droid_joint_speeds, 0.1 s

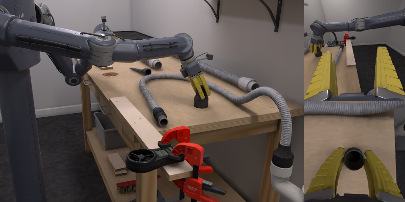R joints 77 3 -74 42 -143 79 3, 867 -22 61, 42 11 -90, 25 -97 -1, 54. L joints 8 30 14 138 -102 85 -47, 407 175 250, 28 -96 -7, -95 -29 11, 110. Camera 733 -1341 478, -6 94 -33, 100 7 0

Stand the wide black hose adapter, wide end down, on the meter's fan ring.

[0.01, -0.01, 0.01, -0.04, 0.02, -0.01, -0.02, 0.87, 0.00, 0.00, 0.00, 0.00, 0.00, 0.00, 0.00, 0.00]
